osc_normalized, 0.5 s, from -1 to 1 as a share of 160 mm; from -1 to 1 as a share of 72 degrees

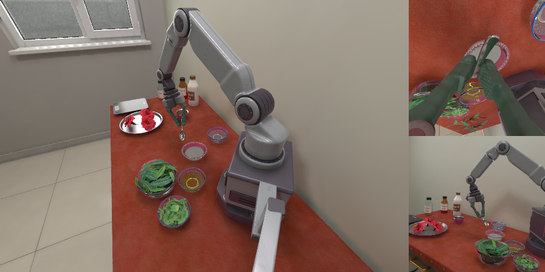R 349 -169 895, -33 13 -94, -92 -27 28, 5. Camera 30 380 1318, 28 -73 -62, -94 -35 0

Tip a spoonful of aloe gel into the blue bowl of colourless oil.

[-0.251, 0.007, -0.038, -0.202, -0.073, 0.064, 0.96]
